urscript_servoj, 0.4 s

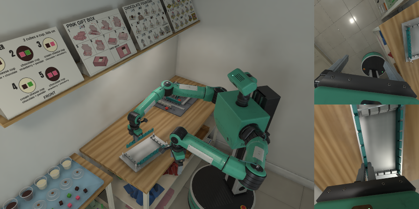R joints 96 23 -105 65 -80 81 10, 738 -166 110, -1 -1 -100, -51 86 0, 7. L joints 117 48 -100 96 -71 98 -132, 588 275 319, 0 0 -100, 0 -100 0, 110. Torso joints 565. Base. Camera 916 1061 1329, -21 -78 -59, -97 25 2
servoj([1.6708, 0.4005, -1.8310, 1.1344, -1.3901, 1.4212, 0.1772]) # right
rq_move(238) # right
servoj([2.0440, 0.8343, -1.7453, 1.6768, -1.2399, 1.7146, -2.3025]) # left
rq_move(0) # left
set_torso([0.565])
set_base([0.000, 0.000, 0.0000])

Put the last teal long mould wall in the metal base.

servoj([1.6626, 0.3663, -1.8291, 1.0892, -1.3931, 1.4193, 0.1702]) # right
rq_move(255) # right
